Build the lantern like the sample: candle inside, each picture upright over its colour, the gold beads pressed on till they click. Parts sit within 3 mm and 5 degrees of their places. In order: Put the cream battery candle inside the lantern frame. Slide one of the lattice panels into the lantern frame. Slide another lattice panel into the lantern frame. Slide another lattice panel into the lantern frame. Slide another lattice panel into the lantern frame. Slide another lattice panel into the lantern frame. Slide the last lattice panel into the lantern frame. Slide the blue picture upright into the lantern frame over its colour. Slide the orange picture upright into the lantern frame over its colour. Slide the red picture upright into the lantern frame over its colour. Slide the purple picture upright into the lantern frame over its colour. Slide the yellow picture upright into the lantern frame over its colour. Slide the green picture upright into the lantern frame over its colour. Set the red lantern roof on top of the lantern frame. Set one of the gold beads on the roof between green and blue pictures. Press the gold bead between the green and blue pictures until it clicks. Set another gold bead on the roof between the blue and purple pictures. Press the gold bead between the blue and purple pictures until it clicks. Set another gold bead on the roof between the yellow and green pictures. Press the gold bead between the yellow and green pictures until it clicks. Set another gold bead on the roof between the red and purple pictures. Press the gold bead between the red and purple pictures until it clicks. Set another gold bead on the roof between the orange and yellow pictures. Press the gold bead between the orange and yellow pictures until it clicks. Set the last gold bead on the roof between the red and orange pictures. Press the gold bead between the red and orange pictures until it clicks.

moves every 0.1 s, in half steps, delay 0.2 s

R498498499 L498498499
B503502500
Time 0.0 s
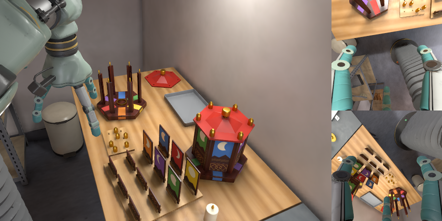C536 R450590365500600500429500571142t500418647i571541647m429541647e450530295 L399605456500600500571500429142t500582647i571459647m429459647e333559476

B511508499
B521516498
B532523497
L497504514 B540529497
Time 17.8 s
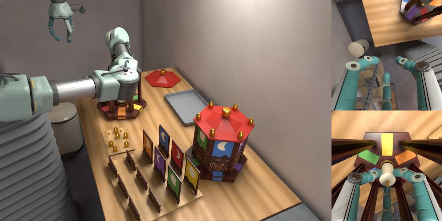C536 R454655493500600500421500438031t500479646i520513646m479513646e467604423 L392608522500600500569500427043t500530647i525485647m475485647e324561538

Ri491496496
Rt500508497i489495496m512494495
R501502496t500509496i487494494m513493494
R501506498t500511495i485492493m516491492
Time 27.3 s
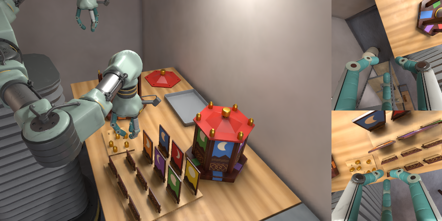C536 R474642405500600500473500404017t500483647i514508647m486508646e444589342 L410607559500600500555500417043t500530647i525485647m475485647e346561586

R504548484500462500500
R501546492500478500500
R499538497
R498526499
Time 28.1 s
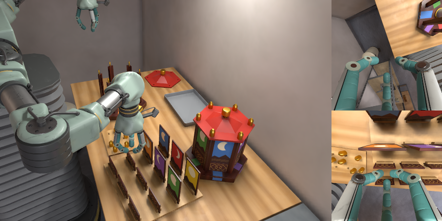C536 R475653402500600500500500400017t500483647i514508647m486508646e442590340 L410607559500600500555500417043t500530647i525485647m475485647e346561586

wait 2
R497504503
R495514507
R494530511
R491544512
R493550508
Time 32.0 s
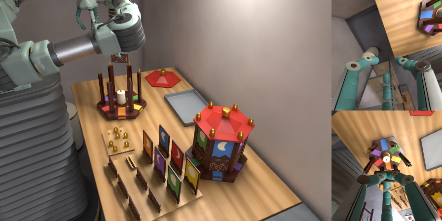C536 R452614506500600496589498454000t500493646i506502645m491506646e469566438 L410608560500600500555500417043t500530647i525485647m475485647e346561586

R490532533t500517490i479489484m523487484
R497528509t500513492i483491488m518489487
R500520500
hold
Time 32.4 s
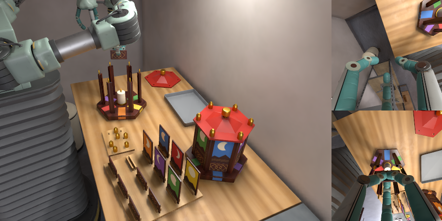C536 R450618512501600496592498460000t500493646i506502645m491506646e467568447 L410608560500600500555500417043t500530647i525485647m475485647e346561586

R499504497
hold
hold
hold
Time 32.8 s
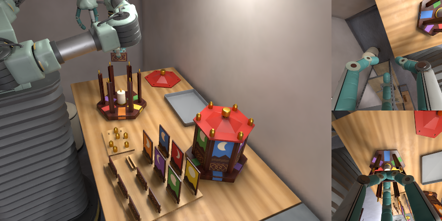C536 R450620512501600496592498460000t500493646i506502645m491506646e467569447 L410608560500600500555500417043t500530647i525485647m475485647e346561586

hold
hold
R500498494
hold
R500498494
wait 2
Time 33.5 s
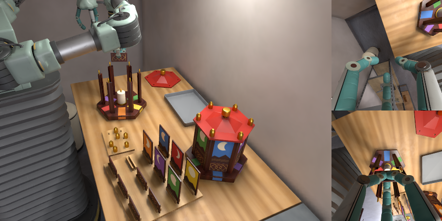C536 R450620512501600496592498460000t500493646i506502645m491506646e467569446 L410608560500600500555500417043t500530647i525485647m475485647e346561586

hold
R499504496
R499512497501502498500
R499522497
R499526497
R499526497
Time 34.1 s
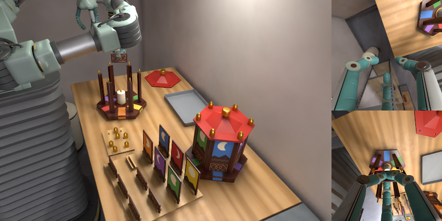C536 R450622512501600496591497460000t500493646i506502645m491506646e468571446 L410608560500600500555500417043t500530647i525485647m475485647e346561586

R499524496
hold
R499506496
R499500497
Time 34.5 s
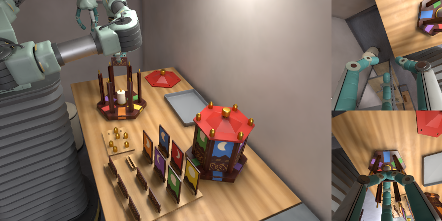C536 R450626512501600496591497459000t500493646i506502645m491506646e468573446 L410608560500600500555500417043t500530647i525485647m475485647e346561586

hold
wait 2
R499510497t500512493i484492489m517490489
R499524497498500499500t500510494i487494491m515491491
R499540497494500498500t500509495i489495493m513492492
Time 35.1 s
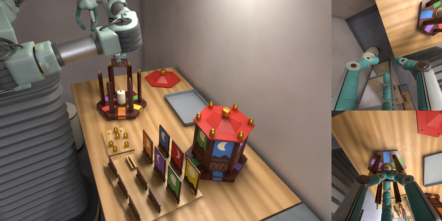C536 R450626512501600496591497459000t500493646i506502645m491506646e468574446 L410608560500600500555500417043t500530647i525485647m475485647e346561586

R500548500490500498500t500508496i490495494m511493493
R499554502480500497500t500507497i491496495m511494494
R499558504469500497500t500506497m510494494
R498564506459500496500i492497496m510495495
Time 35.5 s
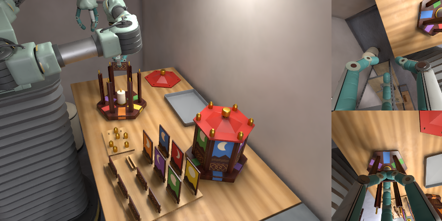C536 R451634512502600491591494460001t500492646i506502646m490506646e467577449 L410608560500600500555500417043t500530647i525485647m475485647e346561586

R498566506455500494500m509495495
R498564506458500493500t500506497
R499558504466500494500i492497496
R499560502478500496500i493497496
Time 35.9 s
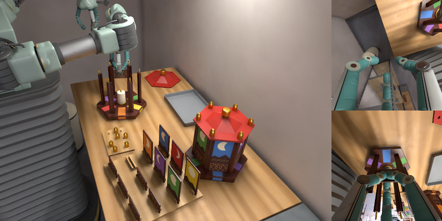C536 R450645512505594468591483462002t500492646i506502646m489507647e460579463 L410608560500600500555500417043t500530647i525485647m475485647e346561586

R498566499488500498500t500505497e479554535
R499570497t500506497i492497496
R499568497t500505497i493498496
R499554497
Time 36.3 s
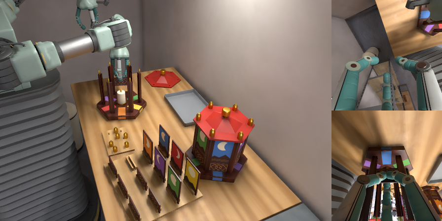C536 R450655513506591458591478464003t500492646i507502646m488507648e456585469 L410608560500600500555500417043t500530647i525485647m475485647e346561586

R499538497m510494494
R499520497t500502499i496500498m507496496
R499508497t500496500i503503500m502499498
Rt500492501i507506501m498501499
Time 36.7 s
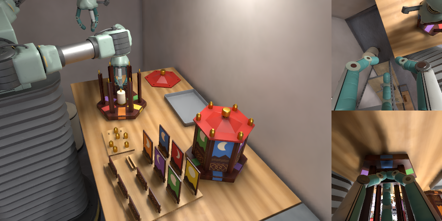C536 R450663513506591458591477464003t500493646i507502645m488507648e456591470 L410608560500600500555500417043t500530647i525485647m475485647e346561586

Rt500492501i508506501m498501499
Rm498501499
Ri503502501m498500499
Rm499500500
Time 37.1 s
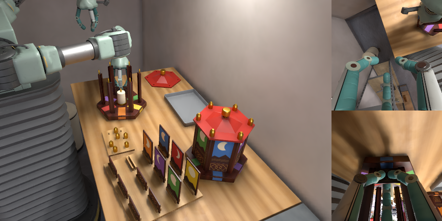C536 R450664513506591458591477464016t500484647i514508646m486509647e456591470 L410608560500600500555500417043t500530647i525485647m475485647e346561586

hold
Rm501500500
hold
hold
R499486496
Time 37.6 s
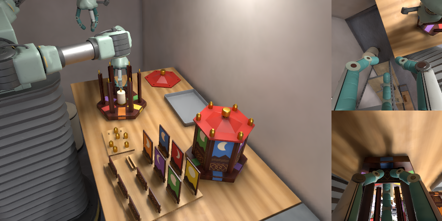C536 R450663513506591458591477464018t500484647i515508647m485509647e456591470 L410608560500600500555500417043t500530647i525485647m475485647e346561586

R499470496
R499440497
R499416497
R499408497506500502500
R499412496512500502500
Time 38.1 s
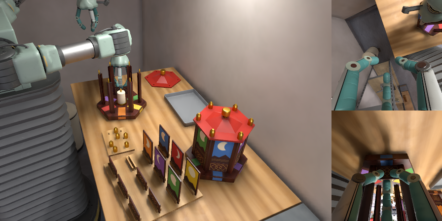C536 R450656513506591458591477464018t500484647i515508647m486509646e456586469 L410608560500600500555500417043t500530647i525485647m475485647e346561586

R498416493528500506500
R501414492540500506500e550476422
R502408490552500508500
R502406490555500507500
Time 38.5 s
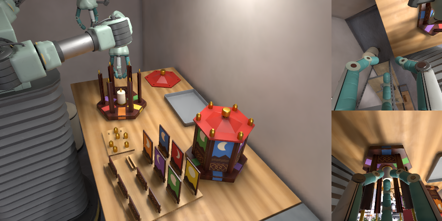C536 R450644513505594466591482463018t500484647i515508647m486509646e461578462 L410608560500600500555500417043t500530647i525485647m475485647e346561586

R499412491547500506500
R500420489535502504500
R503430474518508502500
R511440447508516501500
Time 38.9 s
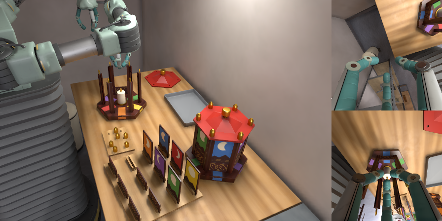C536 R450629512501600496591498460018t500484647i515508647m486509646e468575447 L410607559500600500555500417043t500530647i525485647m475485647e346561586

R520458405502526501500
R526476369500536500500
R530490343499544502500e533518357
R529498332499546502500
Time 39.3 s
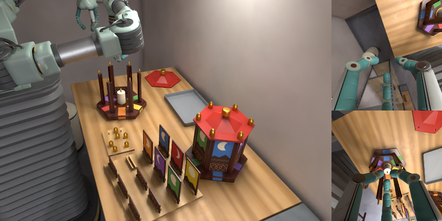C536 R452621504501600500587499451018t500484647i515508647m486509646e472572433 L409608560500600500555500417043t500530647i525485647m475485647e346561586

R526504329499548502500
R524508330500548500500
R518522332500548500500
R516534333498548499500
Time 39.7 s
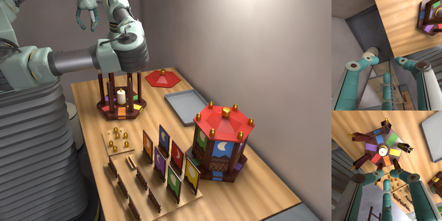C536 R458621477500600500572500430018t500484647i515508647m486509646e475576407 L410607559500600500555500417043t500530647i525485647m475485647e346561586

R511546336497546501500
R508550337497546501500
R506554338499546502500
R504554338500546500500
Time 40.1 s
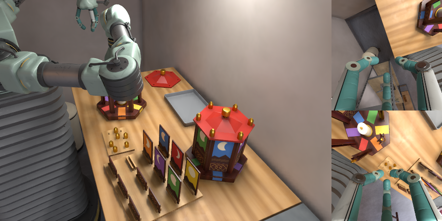C536 R461627450500600500551500414018t500484647i515508647m486509646e470582378 L410607559500600500555500417043t500530647i525485647m475485647e346561586

R499554338498546499500
R495554339498546499500
R492554342498544499500
R491556350498542499500
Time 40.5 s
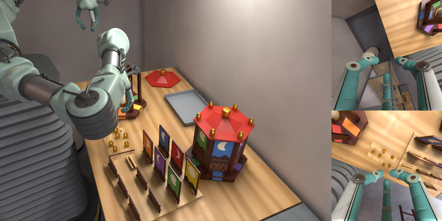C536 R461637420500600500523500403018t500484647i515508647m486509646e453588351 L410607559500600500555500417043t500530647i525485647m475485647e346561586

R489556377498534499500
R490556409500526500500
R494550447500516500500
R496542475
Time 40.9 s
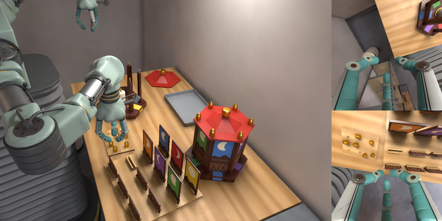C536 R460646400500600500504500400018t500484647i515508647m486509646e433588334 L410607559500600500555500417043t500530647i525485647m475485647e346561586

R498528493
R498516499
hold
hold
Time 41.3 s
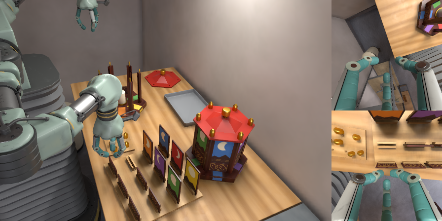C536 R460653395499600500499500400018t500484647i515508647m486509646e430588332 L410608559500600500555500417043t500530647i525485647m475485647e346561586

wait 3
R497498501
R497500501
R496506501
R496516501
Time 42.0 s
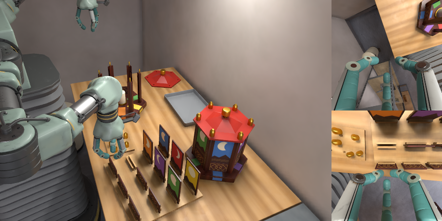C536 R460653395500600500499500400018t500484647i515508647m486509646e430588332 L410607559500600500555500417043t500530647i525485647m475485647e346561586

R496530501
R497544503
R497550503
R495548502t500505500i496498500m503498500
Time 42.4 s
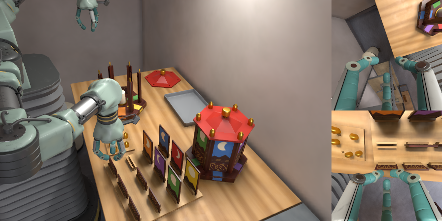C536 R460658396500600500499500400018t500484647i515508647m486509646e431588332 L410607559500600500555500417043t500530647i525485647m475485647e346561586

R496540501i495497500m504498500
R496530501t500506500m504498500
Rt500506500i495497500m504497500
R498506499t500506500i495497500m504497500
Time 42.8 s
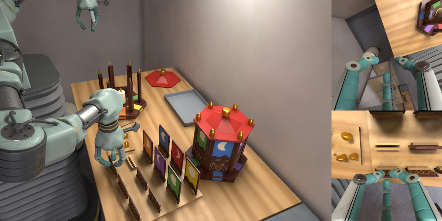C536 R460666396500600500499500400009t500488647i511506647m489507647e432589333 L410607559500600500555500417043t500530647i525485647m475485647e346561586

Rt500506500i495497500m500499500
R496500499498500499500t500504499i496498499m502499499
Rt500509494i489494493m512493493
Rt500517489i480489485m521488486
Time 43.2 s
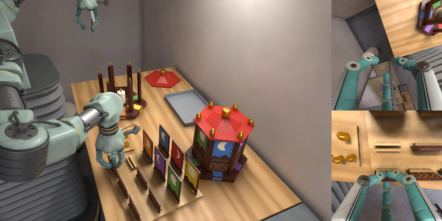C536 R460666396500600500499500400004t500492648i508504648m489506647e433589333 L410608559500600500555500417043t500530647i525485647m475485647e346561586

R496498499t500522485i474486478m527484479
R496490499
R496476499i476487480m526485480
R496454505t500515491i482491487m520488487
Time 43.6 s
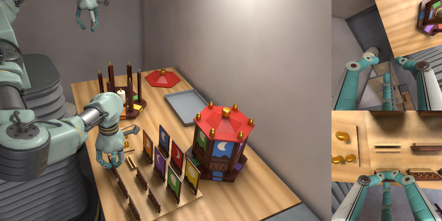C536 R460667396500600499499499400000t500493646i506502645m491506646e433589334 L410608559500600500555500417043t500530647i525485647m475485647e346561586

R497428514500502500500i483491488m519489487
R500408540500510500500
R501396579500518500500m519488487
R500396613500528500500t500516491i481490487m520487486
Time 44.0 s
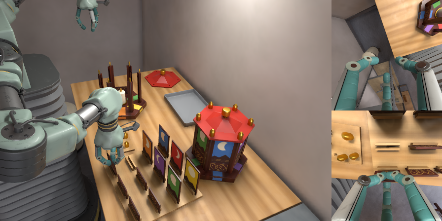C536 R460659397500600500498500400000t500493646i506502646m491506646e433588334 L410607559500600500555500417043t500530647i525485647m475485647e346561586

R496400635499532502500t500518489i479489484m523486484
R490402643501536503500t500520487i477488481m525485481e630488628 Le503498499
R485404646501536503500t500521487i476487481m526484480
R481404646500538500500t500518489i478489484m523486483
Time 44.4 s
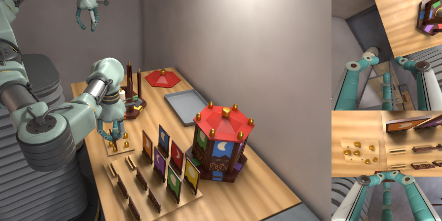C536 R460641417499600500481500402000t500493646i506502646m491506646e451589348 L410608559500600500555500417043t500530647i525485647m475485647e346561586

R476404647500538500500t500515491i483491488m519488487
R472406647499538502500
R466408647501538503500
R461420650501538503500
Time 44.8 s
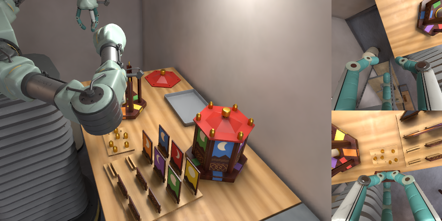C536 R457626441499600500461500408000t500493646i506502646m491506646e468583374 L410608559500600500555500417043t500530647i525485647m475485647e346561586

R453438653501540503500
R447458657499542502500
R440474659499544502500
R434484657499542502500
